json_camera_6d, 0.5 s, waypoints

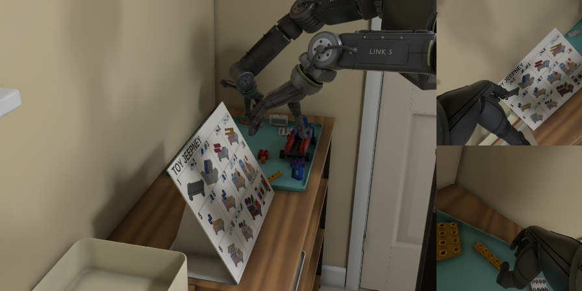R 124 -109 2044, 2 92 40, 57 -34 75, 15, tips 14 20 91, 14 59 91, 5 37 63, -8 34 55, -18 32 50. L 122 -29 1155, 1 91 41, 95 12 -29, 81, tips 13 10 103, 18 -89 104, 3 -90 105, -11 -90 102, -24 -88 86. Base. Camera 1570, -1 -91 -41
{"right": {"position": [0.124, -0.109, 2.044], "rotation": [-0.819, -0.218, 0.531, 0.574, -0.337, 0.746], "gripper": 0.015, "thumb": [0.014, 0.020, 0.091], "index": [0.014, 0.059, 0.091], "middle": [0.005, 0.037, 0.063], "ring": [-0.008, 0.034, 0.055], "little": [-0.018, 0.032, 0.050]}, "left": {"position": [0.122, -0.029, 1.155], "rotation": [0.317, -0.393, 0.863, 0.948, 0.120, -0.293], "gripper": 0.081, "thumb": [0.013, 0.010, 0.103], "index": [0.018, -0.089, 0.104], "middle": [0.003, -0.090, 0.105], "ring": [-0.011, -0.090, 0.102], "little": [-0.024, -0.088, 0.086]}, "base": [0.000, 0.000, 0.000]}

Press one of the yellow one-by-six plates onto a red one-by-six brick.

{"right": {"position": [0.124, -0.085, 2.057], "rotation": [-0.807, -0.232, 0.543, 0.591, -0.335, 0.734], "gripper": 0.015, "thumb": [0.014, 0.020, 0.091], "index": [0.014, 0.059, 0.091], "middle": [0.005, 0.037, 0.063], "ring": [-0.008, 0.034, 0.055], "little": [-0.018, 0.032, 0.050]}, "left": {"position": [0.122, -0.029, 1.155], "rotation": [0.317, -0.394, 0.863, 0.948, 0.120, -0.294], "gripper": 0.081, "thumb": [0.013, 0.010, 0.103], "index": [0.018, -0.089, 0.104], "middle": [0.003, -0.090, 0.105], "ring": [-0.011, -0.090, 0.102], "little": [-0.024, -0.088, 0.086]}, "base": [0.000, 0.000, 0.000]}
